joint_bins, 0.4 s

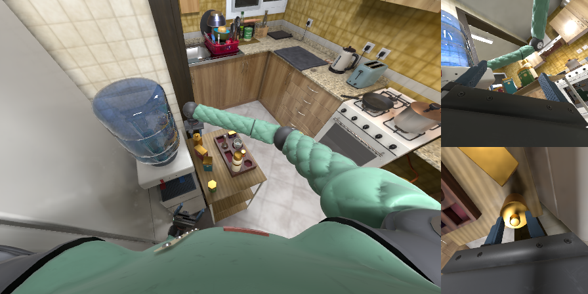R joints 54 13 -74 82 54 -91 57, 761 106 97, 1 0 -100, -12 99 0, 45. L joints -31 0 0 91 147 -91 -6, 328 130 16, 41 -54 73, -18 -84 -51, 110. Torso joints 845. Base. Head -4 54. Camera 132 -4 831, 58 -4 -81, -7 -100 0

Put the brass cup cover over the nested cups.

128 128 128 128 128 128 128 13 128 128 128 128 128 128 128 255 128 128 128 128 128 128
